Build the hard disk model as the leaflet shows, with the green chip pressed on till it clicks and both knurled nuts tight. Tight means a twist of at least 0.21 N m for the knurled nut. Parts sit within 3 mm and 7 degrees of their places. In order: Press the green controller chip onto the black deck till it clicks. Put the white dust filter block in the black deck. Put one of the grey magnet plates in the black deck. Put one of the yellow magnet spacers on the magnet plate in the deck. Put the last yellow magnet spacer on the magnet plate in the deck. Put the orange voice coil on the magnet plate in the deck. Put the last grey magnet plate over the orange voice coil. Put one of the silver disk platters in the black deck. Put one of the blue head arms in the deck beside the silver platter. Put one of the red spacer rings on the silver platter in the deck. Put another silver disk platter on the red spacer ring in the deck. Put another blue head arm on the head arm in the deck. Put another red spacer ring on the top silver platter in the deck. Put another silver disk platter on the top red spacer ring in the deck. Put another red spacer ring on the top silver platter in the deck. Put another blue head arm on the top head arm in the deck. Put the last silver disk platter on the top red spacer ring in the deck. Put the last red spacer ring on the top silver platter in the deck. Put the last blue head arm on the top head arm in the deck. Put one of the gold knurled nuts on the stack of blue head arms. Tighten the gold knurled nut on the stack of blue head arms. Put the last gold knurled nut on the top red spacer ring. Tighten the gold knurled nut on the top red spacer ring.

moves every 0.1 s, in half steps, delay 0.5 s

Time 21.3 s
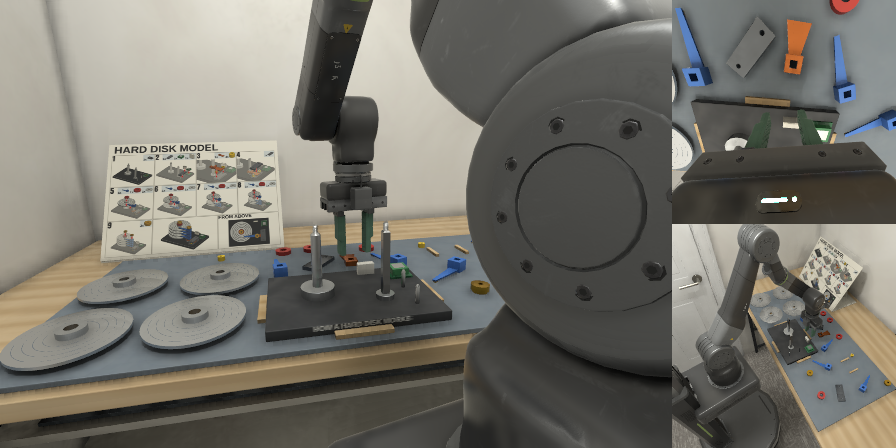C514 R506551404500600500589500546038e512421348

R479522520502482499500
R489518511
R497508503
hold
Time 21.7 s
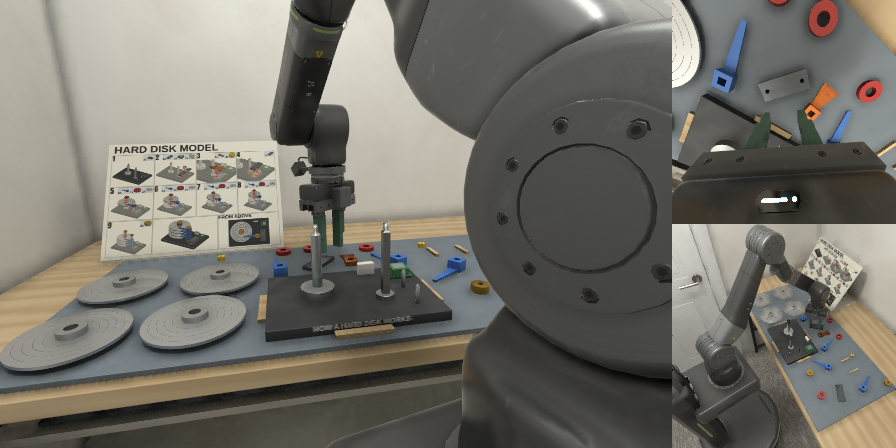C514 R496554414500600499557501582038e506428354

hold
hold
R502500499500500500540
R502500499500500500540
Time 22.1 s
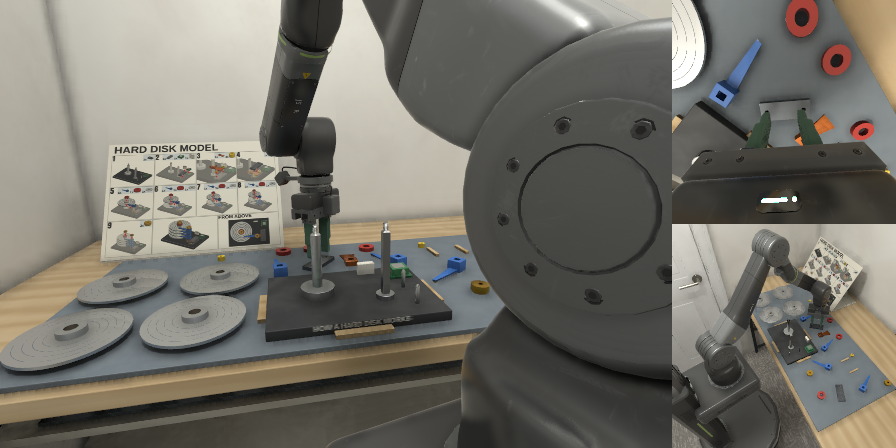C514 R491559419501600500547500588038e503432357

R500498500500500500540
R499498498500500500540
R501498498500500500540
R501498498500500500533
hold
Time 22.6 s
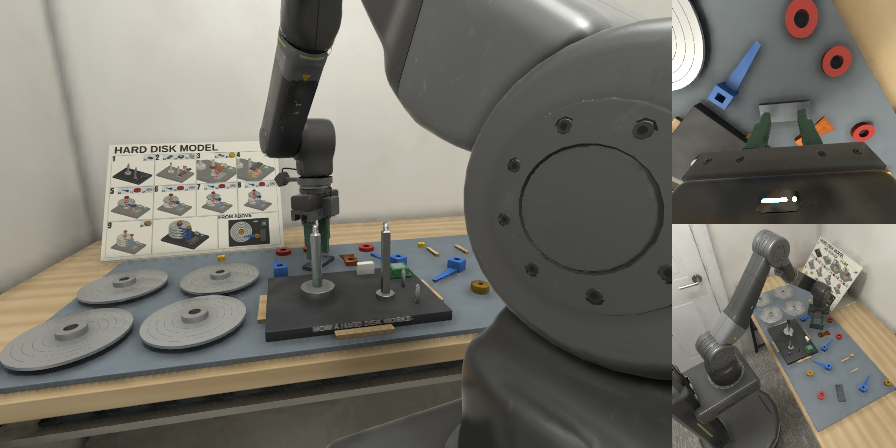C514 R491559419500600500547500588038e503432357

hold
R502504499
R502514499501500502500
R502522499
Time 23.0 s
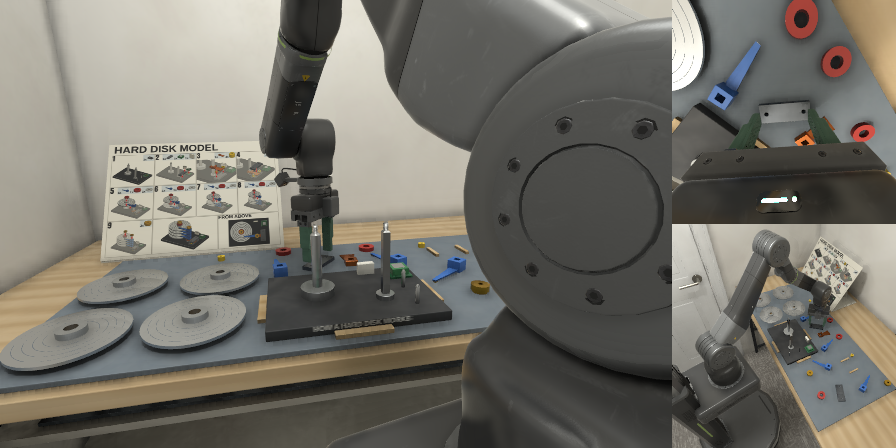C514 R491559419501600500547500588078e503432357

R502520499
R502514499
hold
hold
